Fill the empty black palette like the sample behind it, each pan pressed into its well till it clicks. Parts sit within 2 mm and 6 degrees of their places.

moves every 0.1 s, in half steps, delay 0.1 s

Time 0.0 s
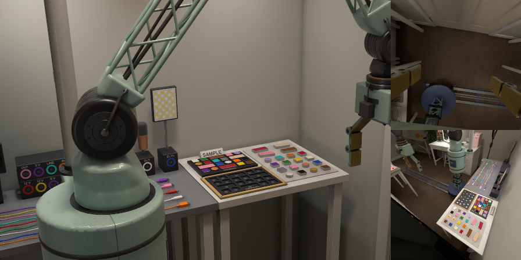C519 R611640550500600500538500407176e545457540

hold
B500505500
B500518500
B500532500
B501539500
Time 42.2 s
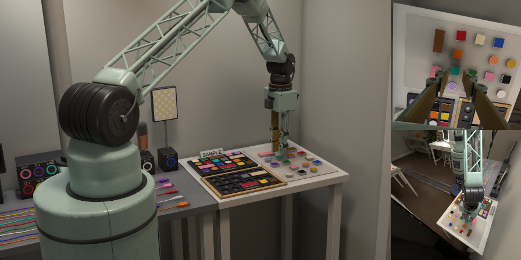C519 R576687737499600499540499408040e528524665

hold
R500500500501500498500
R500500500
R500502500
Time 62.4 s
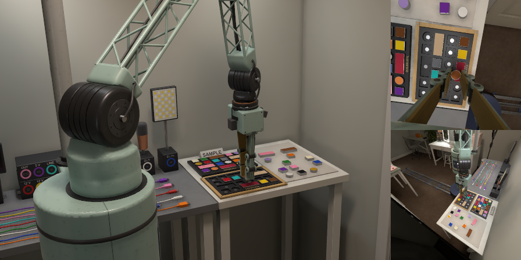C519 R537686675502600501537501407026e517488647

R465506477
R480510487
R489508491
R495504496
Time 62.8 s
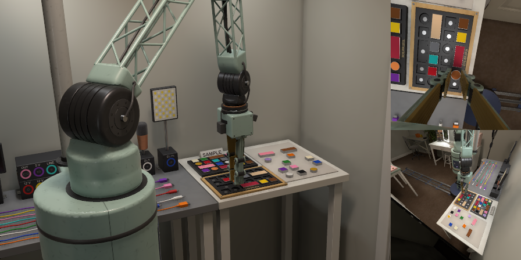C519 R529687670501600500537500407026e514487648

hold
hold
hold
R500512500
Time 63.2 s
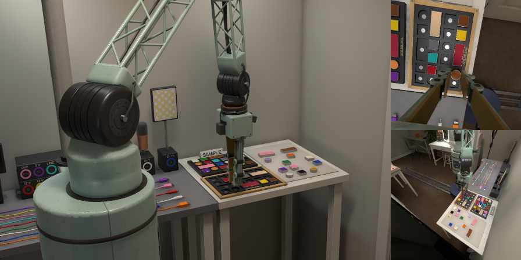C519 R528688670500600500537500407026e514488648

R500522500
R500524500
R500518500
R500522500
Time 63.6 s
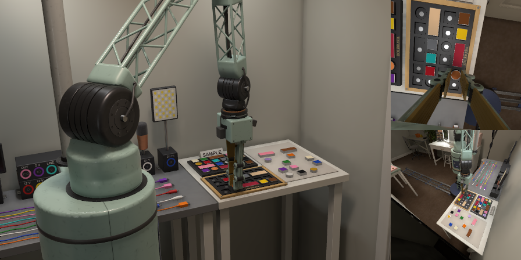C519 R528692669500600500537500407026e515491650

R500526500
R500526500
hold
hold
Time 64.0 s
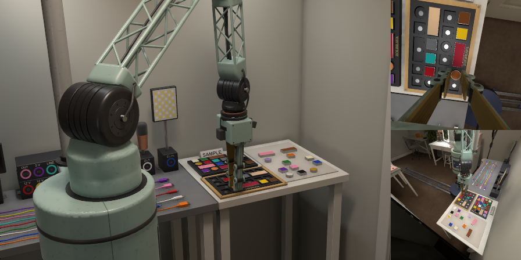C519 R528692669500600500537500407026e516492651

R500512500
R500502500500500500510
R500500500500500500507
hold
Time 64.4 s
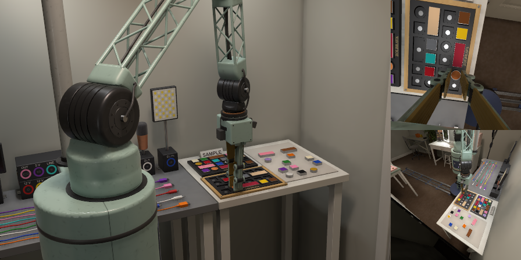C519 R528693670500600500537500407029e516492651

hold
R500496500
R500486500
R502476501500500500506
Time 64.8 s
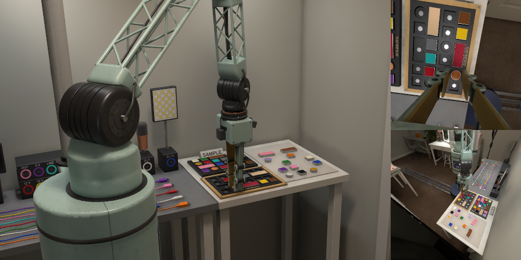C519 R528692670500600500537500407033e516492651

R511474506
R526478513
R548484520
R564488528
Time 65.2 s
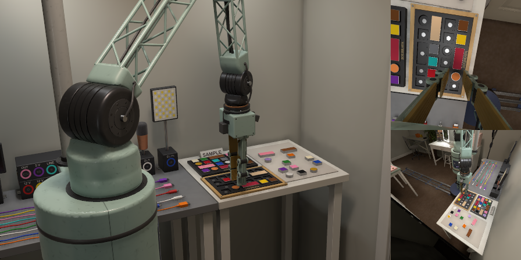C519 R532687671500600500537500407039e515488648

R581496537
R591500543
R600502544
R600502544
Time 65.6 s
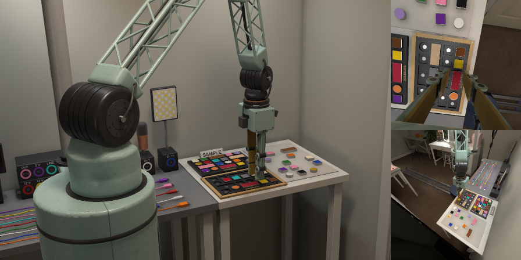C519 R550686679499600499537500407039e522491645

R597500545
R597500545
R597502545
R597502545
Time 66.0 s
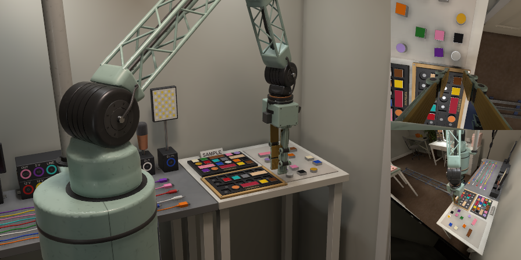C519 R571686689498600499537500407039e532499645

R597502545
R597502542
R587504539
R571506533
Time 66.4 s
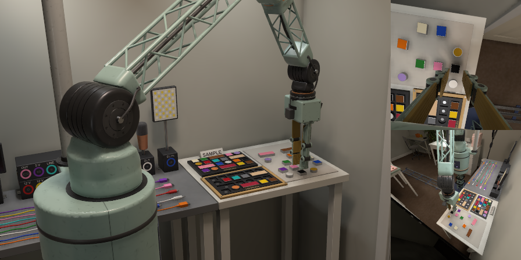C519 R592686698498600499537500407039e541509645

R554506525
R537508517
R524508512
R512510507
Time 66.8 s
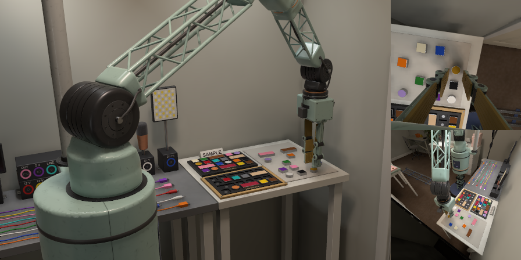C519 R603687703499600499537500407039e546517646

hold
hold
R500498500
hold
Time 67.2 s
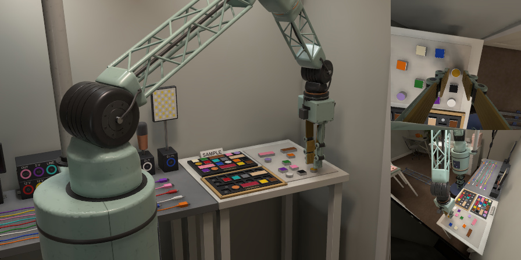C519 R604688704500600500537500407039e546518646

R500504500
R500516500
R500528500
R500524500
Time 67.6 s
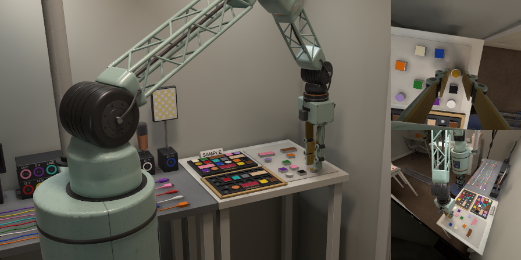C519 R604690704500600500537500407040e547519646

R500510500
hold
R500502500500500500478
hold
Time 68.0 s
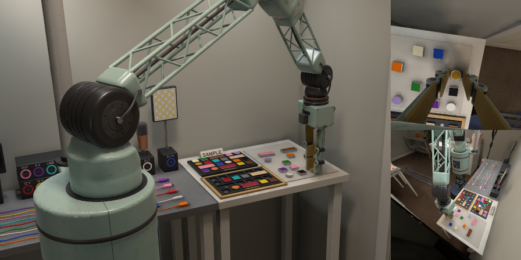C519 R604693704500600500537500407040e547521647

hold
hold
hold
hold
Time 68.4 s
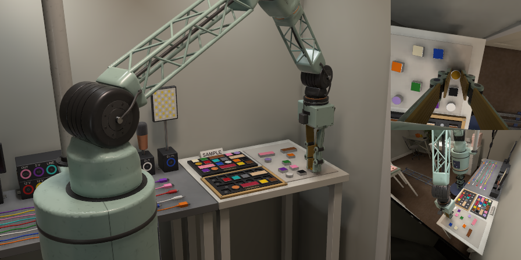C519 R604693704500600500537500407027e547521647

R500498500
R500488500
R497476500
R487472497
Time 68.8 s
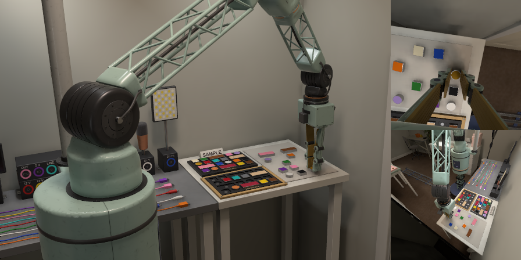C519 R604691704500600500537500407026e547521647

R472474493
R452482490
R433488485
R414496480
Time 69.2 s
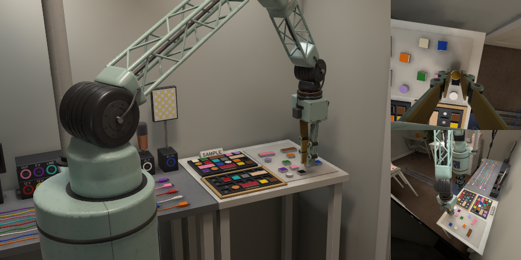C519 R596686702501600501537500407026e543513646

R401498477
R398500477
R398500477
R398500477
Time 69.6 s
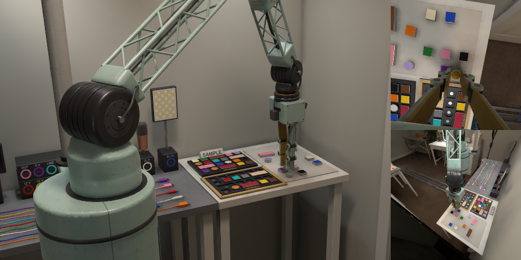C519 R575686697502600501537500407026e533503647

R398500477
R396500476
R396500476
R398498477
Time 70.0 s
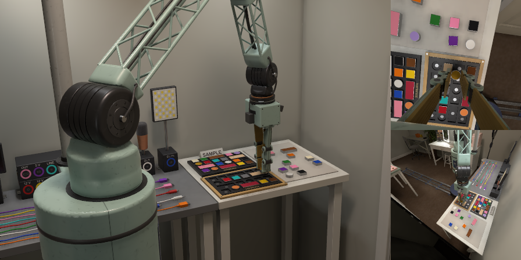C519 R553686692502600501537500407026e523496650

R398500477
R398500477
R399500476
R409502479
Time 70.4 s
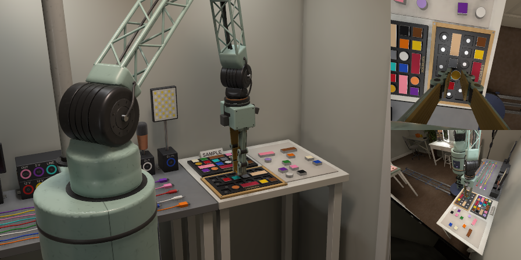C519 R530686687502600501537500407026e511490653

R426504484
R446504487
R461506492
R478508495
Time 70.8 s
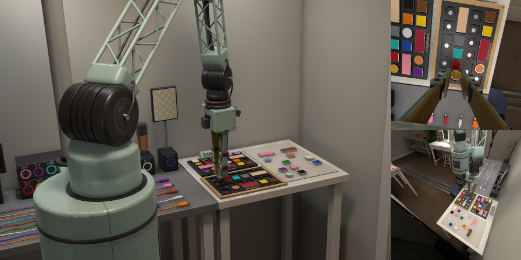C519 R515686684501600500537500407026e501488656

R487508497
R494504498
hold
hold
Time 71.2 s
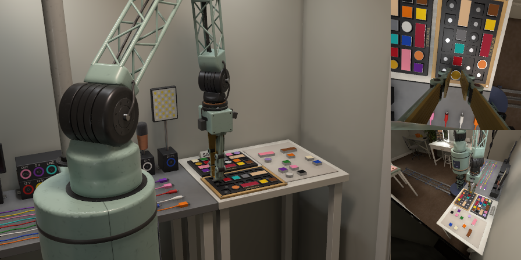C519 R513688683500600500537500407026e500489657

hold
R500512500
R500522500
R502524501
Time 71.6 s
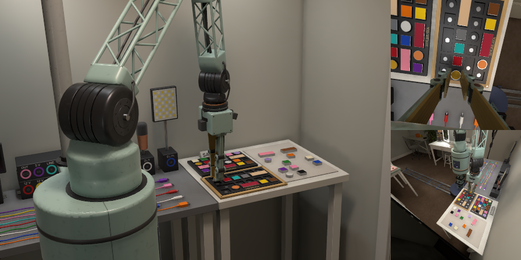C519 R513689683500600500537500407026e500489658

R500520500
R500522500
R499526502
R500526500
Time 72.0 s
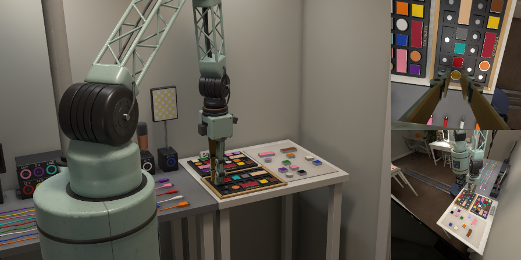C519 R513692683500600500537500407026e501493660

hold
hold
R500512500
R500502500500500500510
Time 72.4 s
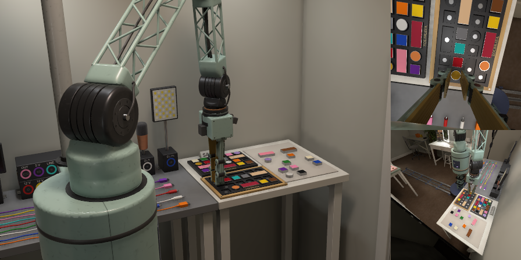C519 R513693683500600500537500407026e502493660

R500500500500500500508
hold
hold
R500496500
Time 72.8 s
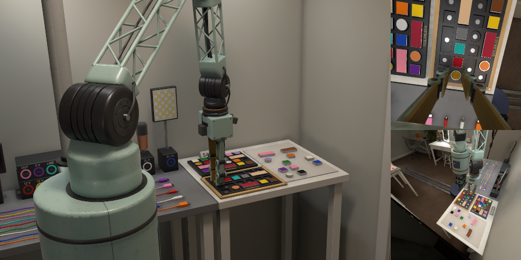C519 R513693683500600500537500407034e501493660

R499486502
R502476501500500500506
R512474504500498500500
R525478510
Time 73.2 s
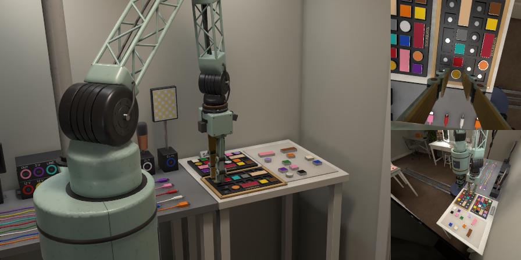C519 R513689683500600500537500407040e501490659

R543484517499498502500
R561488523500496500500
R580496528500496500500
R589500533
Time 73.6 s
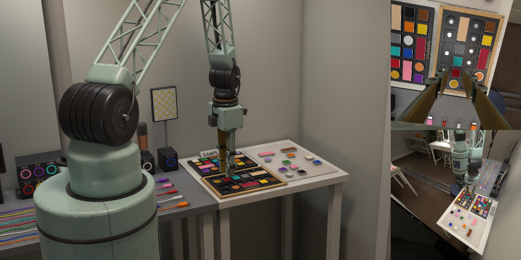C519 R524686687500600500539500408040e505489655

R595502535501498498500
R595502535501496498500
R595500535
R595500535501498496500
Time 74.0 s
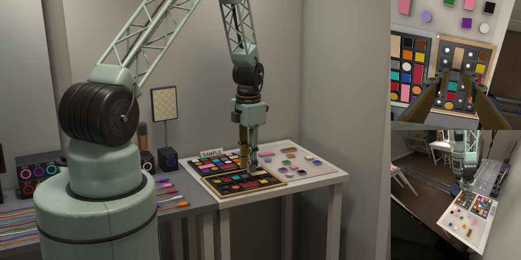C519 R544686695498600499541500409040e516494653

R594502537501496496500
R592502535
R583504531503498497500
R570504525503496497500
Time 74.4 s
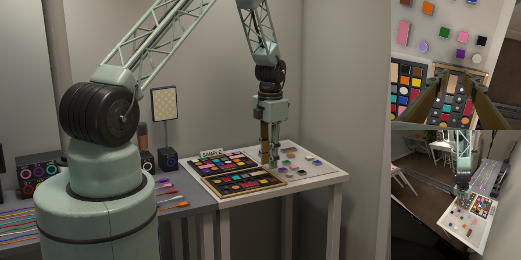C519 R564686702498600499543500410040e525502652

R551506520
R536510513503498497500
R522508508
R513508506
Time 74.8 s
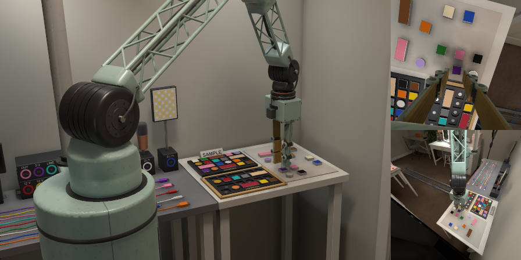C519 R575687706498600499545500411040e531508652

hold
hold
hold
R500516500
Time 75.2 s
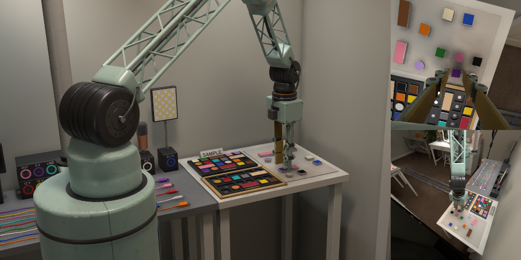C519 R576688707499600500545500411040e532509652

R500530500
R498526499
R498510499
hold
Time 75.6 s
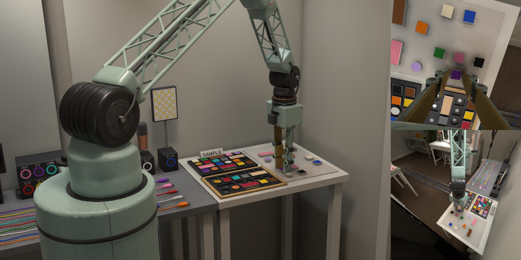C519 R576692707499600500545500411040e533512653

hold
hold
R500500500500500500478
hold
hold
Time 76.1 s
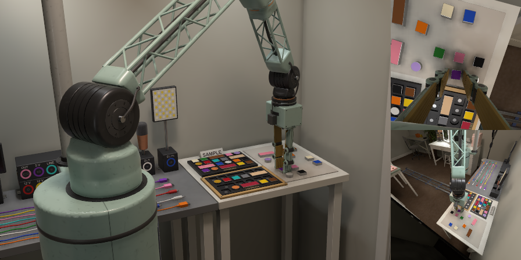C519 R576693707500600500545500411040e533512654

hold
hold
hold
R500492500
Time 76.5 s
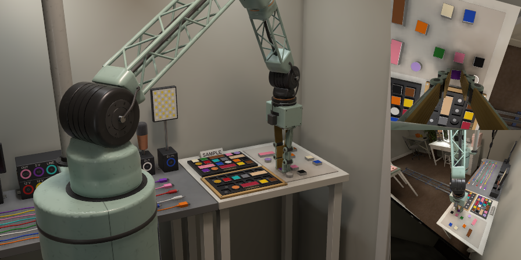C519 R576693707500600500545500411027e533512654

R500480500
R495472496
R486474489
R469480478500502500500
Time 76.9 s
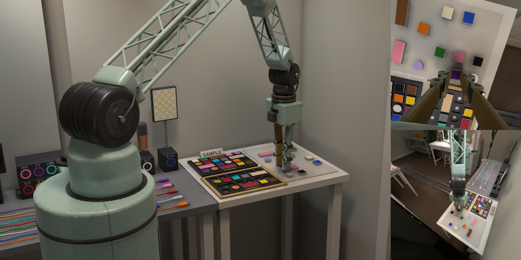C519 R575689706500600500545500411027e532509652

R453486465498504499500
R438490456497504500500
R424496444
R418498439497502503500
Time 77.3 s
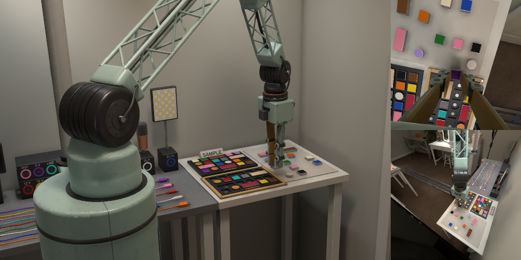C519 R566686699501600501543500410027e527501650

R415500440499504502500
R415500440497504503500
R416502438
R418500439496502505500
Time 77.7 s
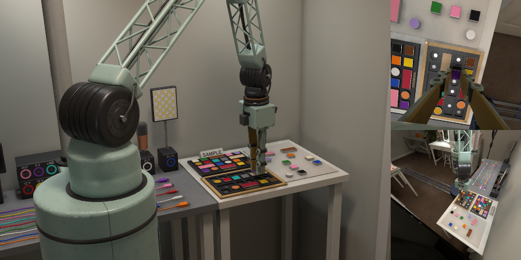C519 R547686686501600501541501409027e520492649

R416500438497504503500
R421500442497504503500
R432500451497504503500
R447504460
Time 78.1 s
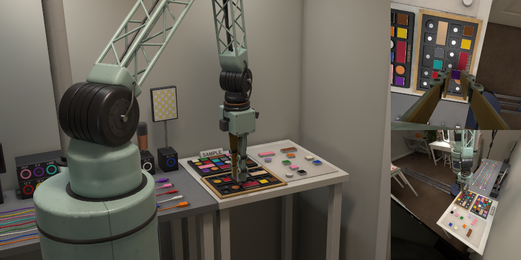C519 R530686673501600501539501408027e513487648

R463508473496502502500
R477508481497502503500
R485508490
R492506494
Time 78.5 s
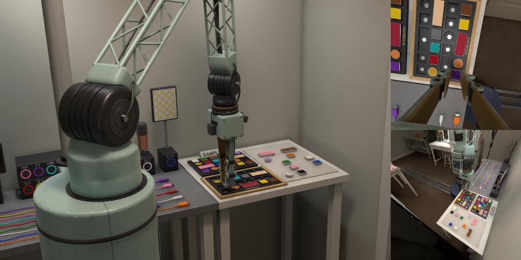C519 R521687667500600500537500407027e510486650

hold
hold
hold
R500512500
